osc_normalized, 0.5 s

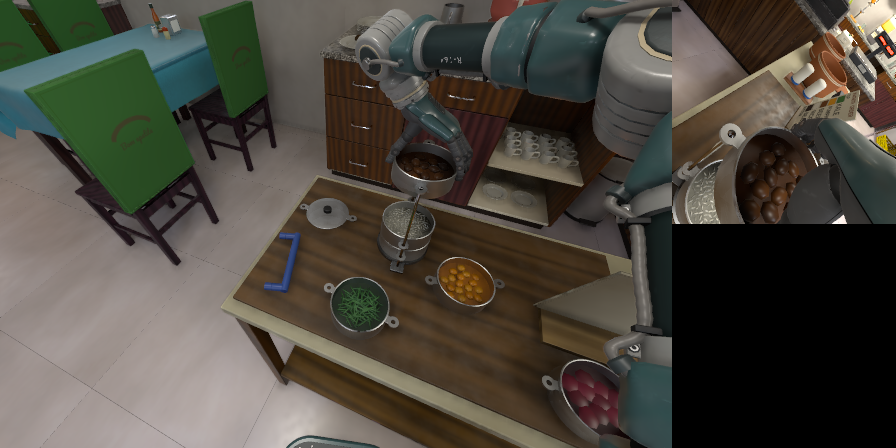R 595 -115 270, -10 1 -100, -9 -100 0, 96, tips 17 -23 118, 21 111 120, 4 110 125, -12 106 122, -28 103 103. Base. Head 7 49. Camera 133 7 602, 65 8 -75, 12 -99 0

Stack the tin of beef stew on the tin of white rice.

[-0.006, -0.002, -0.080, 0.000, 0.000, 0.000, -1.00, 0.000, 0.000, 0.000, 0.000, 0.000, 0.000, 0.000, 0.000, 0.000, 0.000, 0.000, 0.000, 0.000, 0.000, 0.000, 0.000, 0.000, 0.000, 0.000, 0.000]
